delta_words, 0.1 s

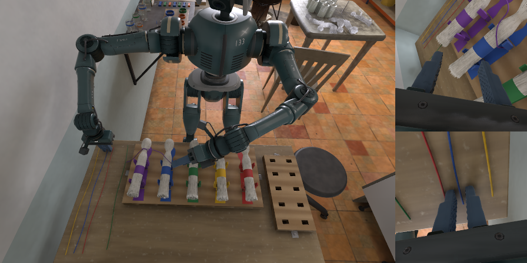R -394 786 434, 0 100 1, -100 0 -2, 14. L -44 603 282, -80 60 -7, 49 72 48, 50. Base. Camera 771, 2 83 56, 100 -2 0

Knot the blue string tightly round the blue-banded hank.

R down 3 tipaway 0 close 1 L right 22 up 5 near 5 tipaway 0 B500500500
